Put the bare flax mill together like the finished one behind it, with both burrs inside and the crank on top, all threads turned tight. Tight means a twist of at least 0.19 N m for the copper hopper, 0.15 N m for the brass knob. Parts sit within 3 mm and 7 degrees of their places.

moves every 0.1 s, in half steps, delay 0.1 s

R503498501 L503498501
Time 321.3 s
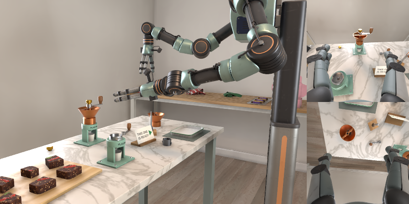C509 R494520654500600500462500407126t500425646i512574647m488574647e566489635 L477540537424529559562502579126t500575645i512426647m488426647e587497464

B500500503
B501502511
B502503521
B504505531
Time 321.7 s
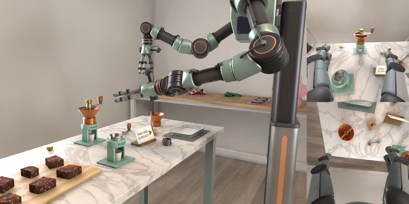C509 R491520652500600500464500407126t500425646i512574647m488574647e565489634 L478540534423529557560503580126t500575645i512426647m488426647e588497464

B505506542
B505508550
B506509558
B507510565
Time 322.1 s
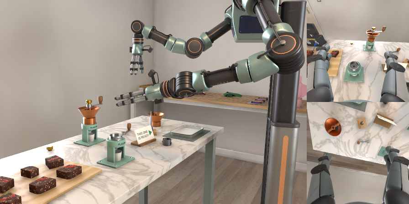C509 R478520631500600500477500403126t500425646i512574647m488574647e555488625 L481540512416529546549502587126t500575645i512426647m488426647e598497458

B507511570
B507512575
B508512578
B508512579
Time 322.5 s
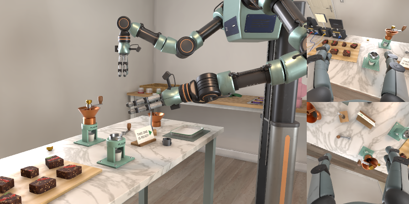C509 R464520594500600500499500400126t500425646i512574647m488574647e540489605 L492540479408529527529502596126t500575645i512426647m488426647e618496452

B508512578
B507512577
B507511573
B507510569
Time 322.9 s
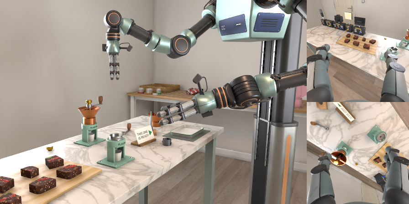C509 R457520552500600500523500403126t500425646i512574647m488574647e529489581 L512540446405529504505502600126t500575645i512426647m488426647e641496450

B507509563
B506509555
B505508548
B504506540
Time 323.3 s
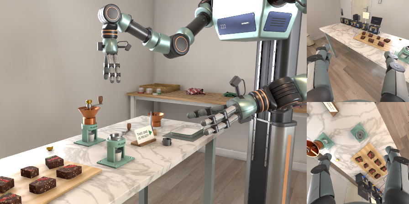C509 R460520518500600500540500408126t500425646i512574647m488574647e524489559 L533540425405529486487502599126t500575645i512426647m488426647e659496453

B503504529
B502503519
B501501509
hold
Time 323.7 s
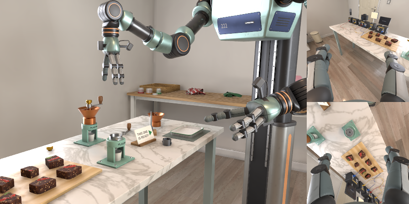C509 R463520504500600500548500412126t500425646i512574647m488574647e524489548 L543540417407529479479502598126t500575645i512426647m488426647e668496455

hold
hold
hold
hold
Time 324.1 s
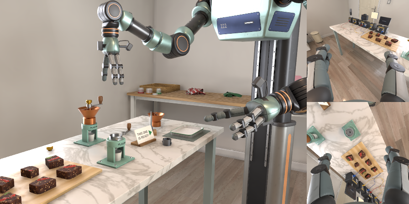C509 R462520505500600500547500412126t500425646i512574647m488574647e524489548 L543540418407529479479502598126t500575645i512426647m488426647e668497456

hold
hold
hold
R507514517497506499500t500502500i500498500m500498500
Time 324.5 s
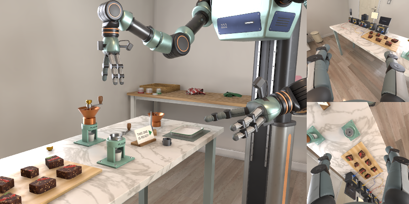C509 R463520504500600500547500412126t500425646i512574647m488574647e524489548 L543540417407529479479502598126t500575645i512426647m488426647e668497456

R515530531495512498500t500511500i500489500m500489500
R522544545491518496500t500512500i500488500m500488500
R532554558491522496500t500511500i500489500m500489500
R542564573491524496500t500508499i500490499m500490499
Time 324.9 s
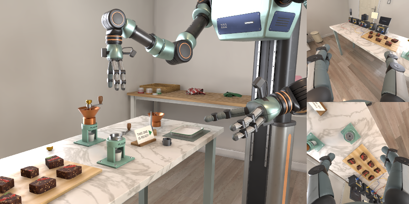C509 R466528511502600495538495408110t500436646i512563647m488563647e527495553 L543540417407529479479502598126t500575645i512426647m488426647e668497456

R551568579493526495500t500506500i500489500m500489500
R556564581495526496500t500505500i500489500m500489500
R561564583496526497500t500506500i500488500m500488500
R563560582499526498500t500507500i500489500m500489500
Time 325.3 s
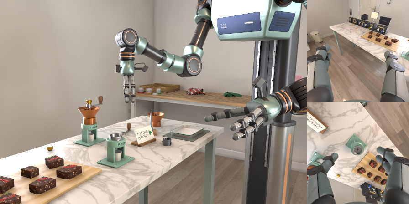C509 R476541526503599490521490403093t500442646i512553647m488553647e540510567 L543540418407529479479502598126t500575645i512426647m488426647e668497456

R566560582502524499500t500508500i500489500m500489500
R567558584503522501500t500508500i500489500m500489500
R569556583503520501500t500509500i500495500m500495500
R569554580504518500500t500509500i500495500m500495500
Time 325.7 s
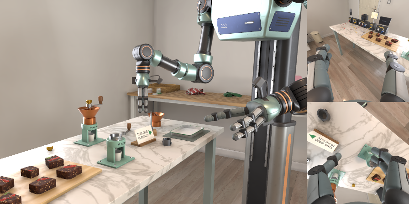C509 R492556545501600490501490400070t500452646i512538647m488538647e557519584 L543540417407529479479502598126t500575645i512426647m488426647e668497456

R569556580507518501500t500509500
R568556579507516501500t500500499i500498500m500498500
R568558579507514501500t500505499i500493499m500493499
R561556569506512499500t500503500i500499500m500499500
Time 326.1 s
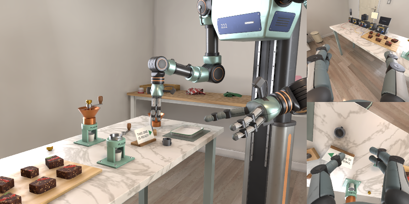C509 R507568562499600495489495401060t500459645i512536647m488536647e575519602 L543540417407529479479502598126t500575645i512426647m488426647e668497456

R553556560506510499500t500506499i500496499m500496499
R539554545506506499500t500503500i500503500m500503500
R525550529504504500500i500502500m500502500
R514542517
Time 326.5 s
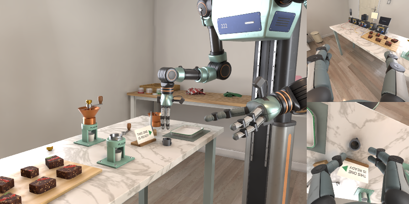C509 R517579573500600499483499402052t500464645i512532646m488532646e586516613 L543540418407529479479502598126t500575645i512426647m488426647e668497456

R506530506
R502518504
R501508502
hold
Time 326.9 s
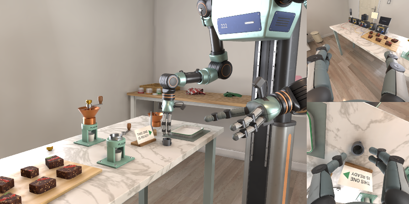C509 R519586575500600500482500402053t500464645i512534646m488534646e587515614 L543540417407529479479502598126t500575645i512426647m488426647e668497456

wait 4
R499498503
hold
hold
hold
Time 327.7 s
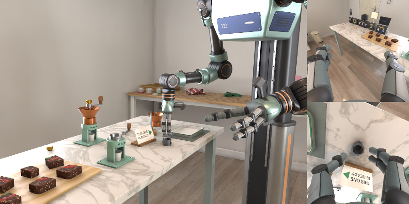C509 R519586575500600500482500402053t500464645i512534646m488534646e587515614 L543540417407529479479502598126t500575645i512426647m488426647e668497456

R499514503
R498528505t500504500i500496500m500496500
R497534504i500495500m500495500
R499532503t500505500
R500528500t500504500i500495500m500495500
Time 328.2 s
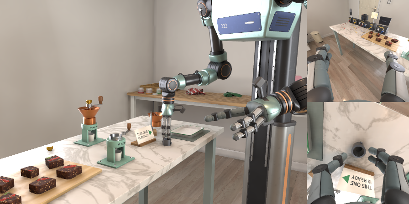C509 R519591576500600500482500402049t500466645i512532646m488532646e586515614 L543540417407529479479502598126t500575645i512426647m488426647e668497456

R500522500t500504500i500495500m500495500
R501512502t500504500i500495500m500495500
Rt500504500i500495500m500495500
Rt500504500i500495500m500495500
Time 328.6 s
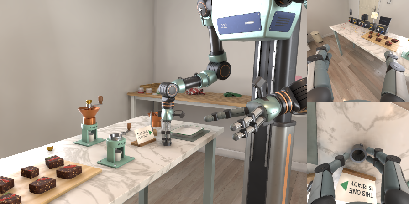C509 R519596576500600500482500402039t500471645i512527646m488527646e585516613 L543540417407529479479502598126t500575645i512426647m488426647e668497456

Rt500501500i500499500m500499500
Rt500505499i500497499m500496499
Rt500510497i500493498m500493498
Rt500513496i500490497m500490497
hold
R501496502t500513496i500490497m500490497
R500480500
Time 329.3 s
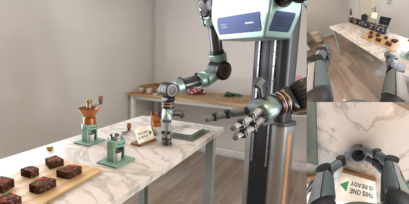C509 R519597576500600500482500402034t500473645i512524646m488524646e585516613 L543540418407529479479502598126t500575645i512426647m488426647e668497456

R497460499500502500500
R487444489497508504500
R473434476493518508500
R454432457487532514500
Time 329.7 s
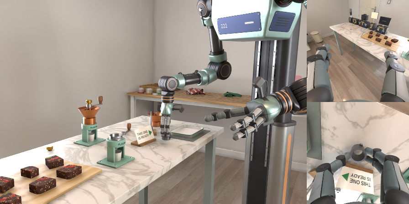C509 R517587574498600499477498403034t500473645i512524646m488524646e586516614 L543540418407529479479502598126t500575645i512426647m488426647e668497456

R438436441482544517500
R428442432479552516500
R425446430477556513500
R421450427475560509500
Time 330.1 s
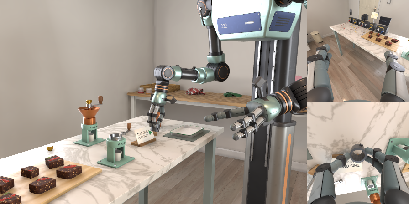C509 R505576563486599490452484414034t500473645i512524646m488524646e582518608 L543540418407529479479502598126t500575645i512426647m488426647e668497456

R423454426477560504500
R422456424479562495500
R424458423484564488500
R426462424489564481500
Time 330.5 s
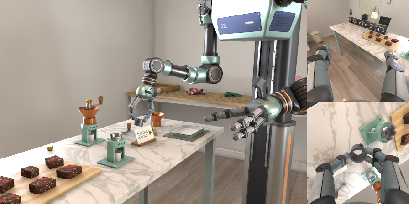C509 R487566546477596483420471448034t500473645i512524646m488524646e570520593 L543540417407529479478502598126t500575645i512426647m488426647e668497456

R434468427495560475500
R442472432503554473500
R451476440509548475500
R464484451511538478500
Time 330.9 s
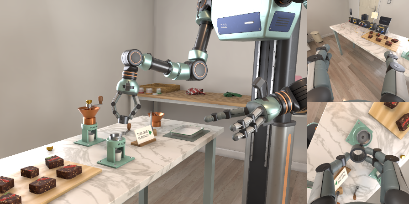C509 R471559528489599490401489494034t500473645i512524646m488524646e548515575 L543540417407529479478502598126t500575645i512426647m488426647e668497456

R473492463510530485500
R484506475509520491500
R492516486506512494500
R497522495503506496500
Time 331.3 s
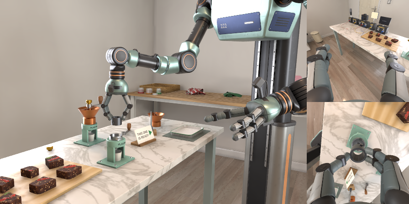C509 R465558521499600498401499513034t500473645i512524646m488524646e534506564 L543540417407529479479502598126t500575645i512426647m488426647e668497456

R497522499
R498516501500502500500
R499506503
R501500502
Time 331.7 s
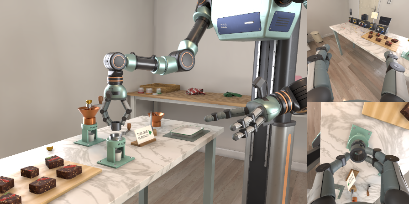C509 R465564520501600500401501516034t500473645i512524646m488524646e532504563 L543540417407529479479502598126t500575645i512426647m488426647e669497456

hold
hold
R502498504
hold
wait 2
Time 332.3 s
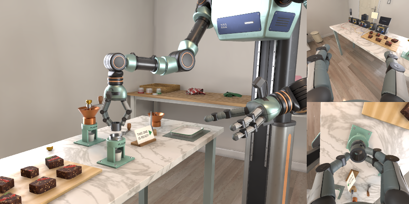C509 R465564520501600500401501516034t500473645i512524646m488524646e532504563 L543540417407529479479502598126t500575645i512426647m488426647e668497456

hold
R500496504
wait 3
R502510504499500503500
R501522506
R503524505499502503500
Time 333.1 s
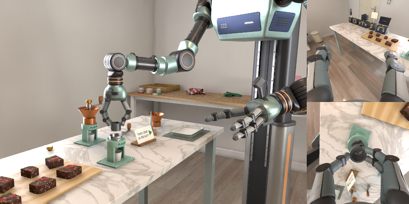C509 R465564520500600500401500516034t500473645i512524646m488524646e532505563 L543540417407529479479502598126t500575645i512426647m488426647e668497456

R502520504
R502520504500500500500
R502518504
R499514503
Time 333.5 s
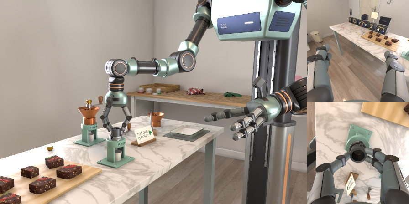C509 R465570520499600500401499517034t500473645i512524646m488524646e532505564 L543540417407529479479502598126t500575645i512426647m488426647e668497456

R501512502
R500506504
hold
R502498504
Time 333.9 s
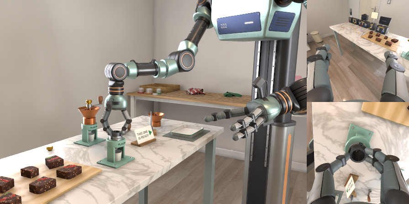C509 R465573520499600500401499517034t500473645i512524646m488524646e532505564 L543540417407529479479502598126t500575645i512426647m488426647e668497456

hold
Rt500510497i500493498m500493498
Rt500503499i500498499m500497499
R501496502t500499500i500501500m500501500
R501494502t500498500i500502500m500502500
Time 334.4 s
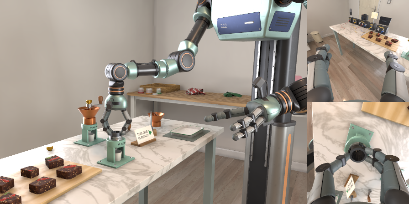C509 R465573520499600500401499517034t500473645i512525646m488525646e532505564 L543540417407529479479502598126t500575645i512426647m488426647e668497456

R502490504t500497500i500503500m500503500
R502478504t500496500i500504500m500504500
R500466504t500499500i500498500m500498500
R499456510496496502500t500505500i500496500m500496500
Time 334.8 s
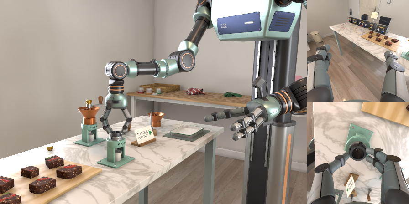C509 R465571520499600500401499517041t500470645i512528646m488527646e532505564 L543540417407529479479502598126t500575645i512426647m488426647e668497456

R494452519489490506500t500503500i500497500m500497500
R485468543479476512500t500504500i500498500m500498500
R473486563469460522500i500498500m500498500
R470502578466450533500t500507499i500494499m500494499
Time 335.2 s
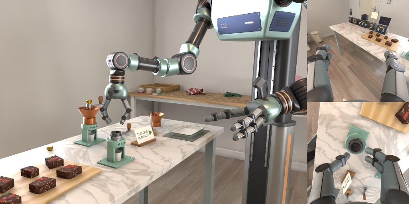C509 R464563523496600494401497511035t500472645i512525646m488525646e535509570 L543540417407529479479502598126t500575645i512426647m488426647e668497456

R473508579468446541500t500501500i500499500m500499500
R480508571475452541500t500505499i500496499m500496499
R485504556483462535500t500498501i500503501m500503501
R490502544489472529500i500502501
